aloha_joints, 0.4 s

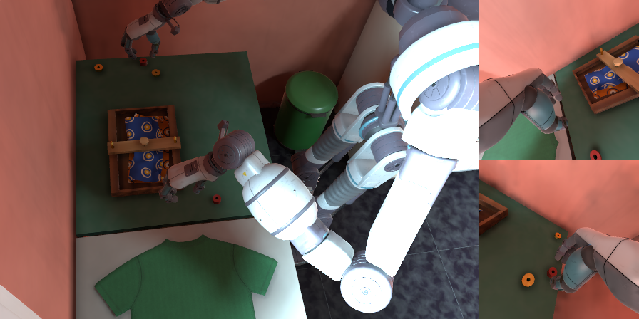R joints 22 57 -32 97 34 -49 38, 633 -448 56, 0 1 -100, 100 -9 0, 44, tips 21 26 153, 34 89 155, 9 90 154. L joints 26 38 -42 122 10 -85 56, 548 139 135, 0 0 -100, -100 -9 0, 44, tips 21 -26 153, 30 -90 155, 5 -90 155. Torso joints 561. Base. Camera 619 727 1349, -17 -48 -86, -98 16 11
[0.461, 0.656, -0.740, 2.135, 0.177, -1.484, 0.978, 0.37, 0.021, -0.026, 0.153, 0.030, -0.090, 0.155, 0.005, -0.090, 0.155, 0.392, 0.993, -0.561, 1.686, 0.599, -0.851, 0.663, 0.37, 0.021, 0.026, 0.153, 0.034, 0.089, 0.155, 0.009, 0.090, 0.154, 0.561, 0.000, 0.000, 0.000]

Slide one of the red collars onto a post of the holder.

[0.462, 0.656, -0.740, 2.134, 0.177, -1.484, 0.977, 0.37, 0.021, -0.025, 0.153, 0.030, -0.090, 0.155, 0.005, -0.090, 0.155, 0.388, 0.978, -0.566, 1.665, 0.587, -0.835, 0.658, 0.37, 0.022, 0.025, 0.154, 0.034, 0.089, 0.155, 0.009, 0.091, 0.154, 0.561, 0.000, 0.000, 0.000]
